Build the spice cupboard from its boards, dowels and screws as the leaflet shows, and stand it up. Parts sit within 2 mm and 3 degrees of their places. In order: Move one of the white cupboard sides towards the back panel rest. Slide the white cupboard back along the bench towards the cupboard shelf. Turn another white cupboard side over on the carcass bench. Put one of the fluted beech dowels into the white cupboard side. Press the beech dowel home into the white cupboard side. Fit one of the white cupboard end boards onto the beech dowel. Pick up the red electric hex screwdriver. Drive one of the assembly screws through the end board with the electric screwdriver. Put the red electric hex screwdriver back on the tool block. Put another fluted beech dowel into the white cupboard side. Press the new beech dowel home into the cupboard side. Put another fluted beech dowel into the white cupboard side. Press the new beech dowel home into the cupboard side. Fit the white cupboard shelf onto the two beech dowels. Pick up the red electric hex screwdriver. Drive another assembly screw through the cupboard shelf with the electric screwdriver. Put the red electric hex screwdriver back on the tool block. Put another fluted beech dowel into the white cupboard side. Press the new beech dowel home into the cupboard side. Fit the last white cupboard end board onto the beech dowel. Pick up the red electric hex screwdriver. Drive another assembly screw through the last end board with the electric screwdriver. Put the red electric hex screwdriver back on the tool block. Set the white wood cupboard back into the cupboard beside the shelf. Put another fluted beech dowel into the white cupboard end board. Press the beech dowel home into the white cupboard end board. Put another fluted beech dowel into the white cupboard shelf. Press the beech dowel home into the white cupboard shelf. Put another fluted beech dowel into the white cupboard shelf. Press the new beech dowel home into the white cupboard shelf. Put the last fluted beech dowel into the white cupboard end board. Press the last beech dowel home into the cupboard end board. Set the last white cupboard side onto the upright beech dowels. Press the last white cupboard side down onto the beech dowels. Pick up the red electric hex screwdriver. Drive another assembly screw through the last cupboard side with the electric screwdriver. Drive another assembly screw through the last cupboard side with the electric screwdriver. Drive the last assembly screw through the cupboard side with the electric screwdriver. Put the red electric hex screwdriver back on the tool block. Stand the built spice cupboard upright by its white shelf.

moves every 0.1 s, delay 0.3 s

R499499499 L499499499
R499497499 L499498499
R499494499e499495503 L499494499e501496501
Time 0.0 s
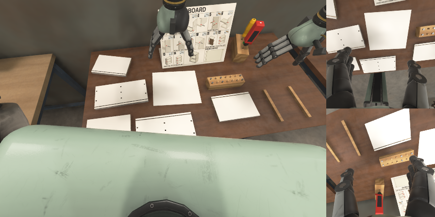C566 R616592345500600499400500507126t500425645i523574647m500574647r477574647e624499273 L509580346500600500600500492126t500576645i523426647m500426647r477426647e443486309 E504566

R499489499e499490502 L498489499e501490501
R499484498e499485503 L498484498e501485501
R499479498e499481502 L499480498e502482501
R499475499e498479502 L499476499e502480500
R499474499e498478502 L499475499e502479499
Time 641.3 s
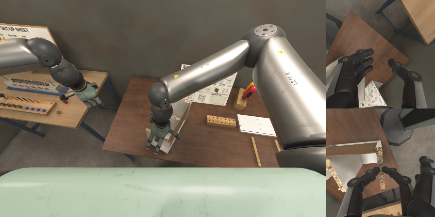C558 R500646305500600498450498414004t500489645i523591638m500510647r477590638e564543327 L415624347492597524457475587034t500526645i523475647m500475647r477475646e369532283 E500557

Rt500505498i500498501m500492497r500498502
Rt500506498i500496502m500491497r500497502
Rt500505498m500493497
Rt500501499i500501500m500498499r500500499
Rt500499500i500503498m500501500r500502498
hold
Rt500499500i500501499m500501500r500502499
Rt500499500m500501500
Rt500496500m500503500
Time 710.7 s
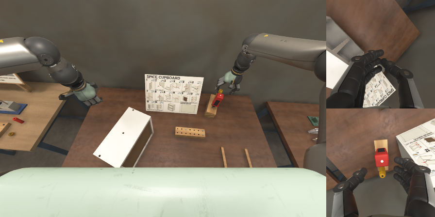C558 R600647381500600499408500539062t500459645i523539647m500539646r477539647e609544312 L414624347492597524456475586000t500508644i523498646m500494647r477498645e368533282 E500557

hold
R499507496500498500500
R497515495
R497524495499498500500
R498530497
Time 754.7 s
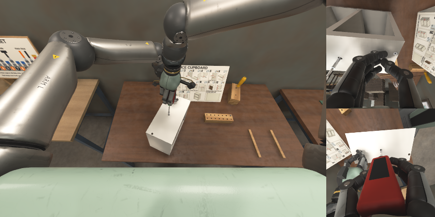C557 R508609340498600501458500409036t500478643i523527646m500531646r477485637e575508317 L518643365535593485543499590000t500508644i523506640m500494647r477498645e441547329 E500557

R502514499
hold
R502514498
hold
R502514499
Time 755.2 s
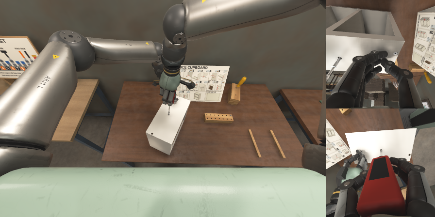C557 R508609340498600501459500409036t500478643i523527646m500531646r477485637e575508317 L518643365535593485543499590000t500508644i523506640m500494647r477498645e441547329 E500557

R502514499
R502514498
R501514498
R501514498
R502514499
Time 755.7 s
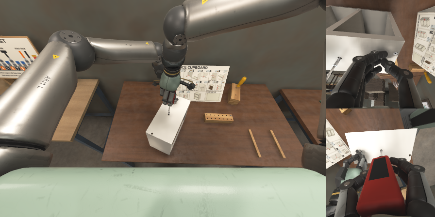C557 R508610340498600501459500409036t500478643i523527646m500531646r477485637e575509317 L518643365535593485543499590000t500508644i523506640m500494647r477498645e441547329 E500557

R502514499
R502514498
R502514498
R502514498
R502514498
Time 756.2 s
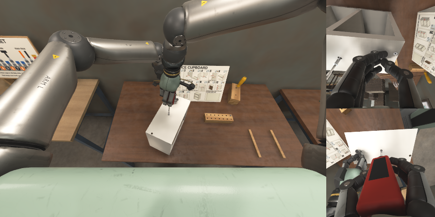C557 R508611340498600501459500409036t500478643i523527646m500531646r477485637e575509318 L518643365535593485543499590000t500508644i523506640m500494647r477498645e441547329 E500557

R502515498
hold
R502515498
hold
R502515499
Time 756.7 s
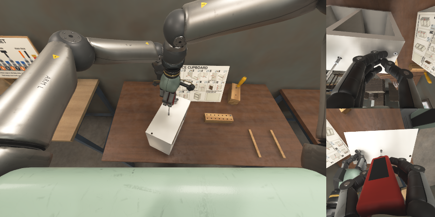C557 R508612340498600501460500408036t500478643i523527646m500531646r477485637e575510318 L518643365535593485543499590000t500508644i523506640m500494647r477498645e441547329 E500557

R502515499
R502515498
R502515498
R502515498
R502515498
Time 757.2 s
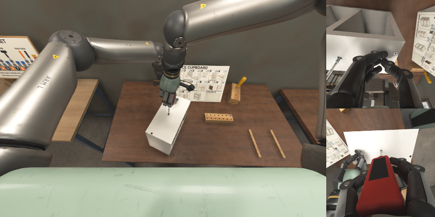C557 R508612340498600501460500408036t500478643i523527646m500531646r477485637e575510318 L518643365535593485543499590000t500508644i523506640m500494647r477498645e441547329 E500557

R502516498
hold
R502516498
R502516498
R503516498
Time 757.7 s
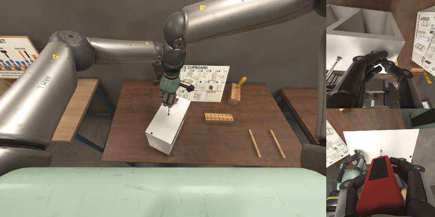C557 R508613340498600501460500408036t500478643i523527646m500531646r477485637e575510318 L518643365535593485543499590000t500508644i523507640m500494647r477498645e441547329 E500557

R503516498
R502516498e497507504
R502517498
R503517498
R503517498
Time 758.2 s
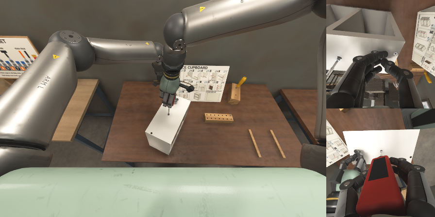C557 R508614340498600501461500408036t500478643i523527646m500531646r477485637e575511319 L518643365535593485543499590000t500508644i523507640m500494647r477498645e441547329 E500557

R503517498
R503517498
R503517498
R503517498
hold
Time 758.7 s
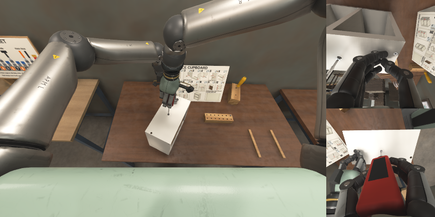C557 R508614340498600501461500408036t500478643i523527645m500531646r477485637e574511319 L518643365535593485543499590000t500508644i523507639m500494647r477498645e441547329 E500557

hold
hold
hold
hold
hold
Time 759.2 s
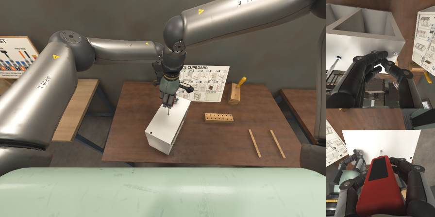C557 R508615340497600501461500408036t500478643i523527645m500531646r477485637e574511319 L518643365535592485543499590000t500508644i523507639m500494647r477498645e441547329 E500557

hold
hold
hold
hold
hold
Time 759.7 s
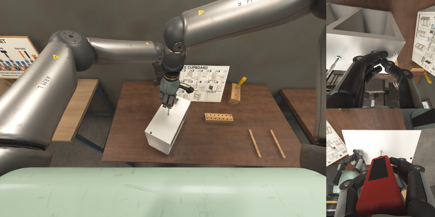C557 R508615340497600501461500408036t500478643i523527645m500531646r477485637e574511319 L518643365535592485543499590000t500508644i523507639m500494647r477498645e441547329 E500557

hold
hold
hold
hold
hold
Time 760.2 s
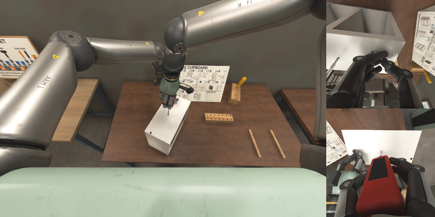C557 R508616340497600501462500408036t500478643i523527646m500531646r477485637e574511319 L518643365535592484543499590000t500508644i523507640m500494647r477498645e441547328 E500557

R503506498498501498500
R503499498498497498500
R502490498499498499500
R502481497499501499500
R500475497i500474492
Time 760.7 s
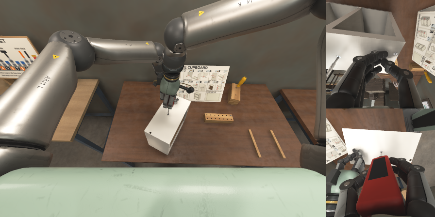C557 R508616339497600501466500406036t500478643i523527646m500531646r477485637e574511318 L518643365535592484543499590000t500508644i523507639m500494647r477498645e441547328 E500557

R500481499
R499490500
hold
R500499500
Rr500501500
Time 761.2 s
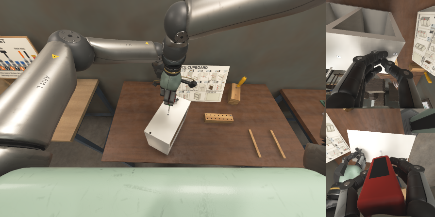C557 R509607339498600500467500406036t500478643i523528646m500531646r477485637e575507315 L518643365535593485543499590000t500508644i523507639m500494647r477498645e441547328 E500557

R501498500
R505491501
R513485503500501500500
R531492507500504500500e523495491
R548504511500506499500e534502490
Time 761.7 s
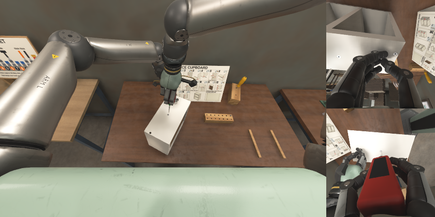C557 R509606339498600500467499406036t500478643i523528646m500531646r477485636e576506315 L518643364535592484543499590000t500508644i523507639m500494647r477498645e441547328 E500557

R558510514500506500500e541508489
R561511514500507500500e541510488
R562511515500507499500e539510486
R561511514500507499500e535511485
R560510515500507499500i500474491r500501501e533512485
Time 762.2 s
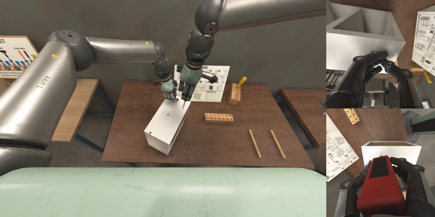C557 R531606344498600500458499409036t500478643i523528646m500531646r477485636e591506310 L518643365535592484543499590000t500508644i523507639m500494647r477498645e441547328 E500557

R560510514500507499500e533520487
R560511514500507499500
R561511514500507499500
R560510514500507499500
R560510515500508499500
